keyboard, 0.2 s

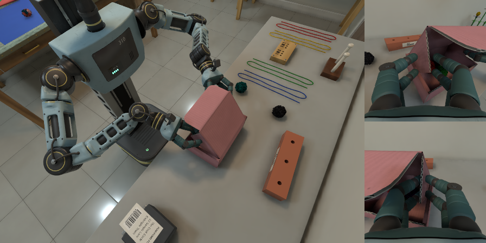R 13 566 256, 88 27 -39, -41 4 -91, 0, tips 19 -8 131, 19 7 130, -19 6 131, -19 -9 131. L 116 566 429, 36 25 -90, -91 -13 -40, 28, tips 19 22 131, 19 -22 131, -19 -22 131, -19 22 131. Base. Camera 688, -6 86 51, 100 7 0

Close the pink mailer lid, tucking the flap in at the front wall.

L> a15 r2 w16 i2 l1 x1
